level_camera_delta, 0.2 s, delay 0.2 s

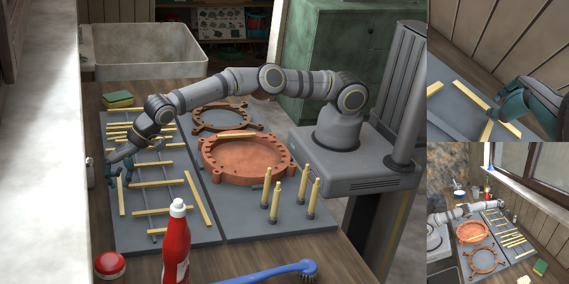R -190 728 996, 3 99 -15, -98 0 -21, 9, tips 12 24 105, 13 55 105, 5 37 62. Base. Camera 779, 3 51 86, 100 -6 0

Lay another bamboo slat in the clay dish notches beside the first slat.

R501521501500500500501t500499500i500501500m500500500 B500500500
